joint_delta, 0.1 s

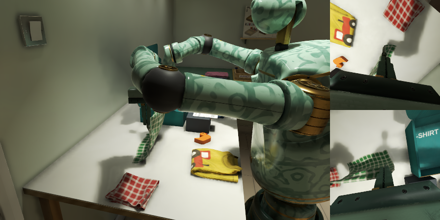R joints 121 28 -99 106 119 -100 107, 538 -96 951, 26 -2 -96, 1 -100 2, 2. L joints 115 26 -93 94 -117 112 137, 531 97 945, -1 0 -100, 96 28 -1, 2. Torso joints 212. Base. Camera 284 767 1266, 24 -90 -37, -97 -26 0

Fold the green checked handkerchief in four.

R496503492525498505519498 L488515504540497490512498 B500500500
